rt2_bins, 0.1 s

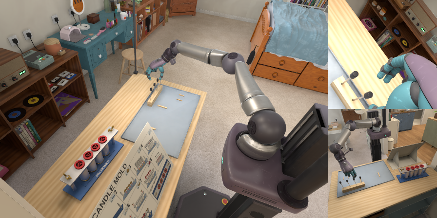R 627 -401 186, 0 0 -100, 91 41 0, 47, tips 15 15 124, 24 78 125, 7 78 126, -10 41 65, -22 39 59. Base. Camera 279 539 891, 20 -69 -70, -93 -35 8

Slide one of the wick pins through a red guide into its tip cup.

0 128 128 128 128 128 128 129 128 128 128 128 128 128 128 128 128 128 128 128 128 128 128 128 128 128
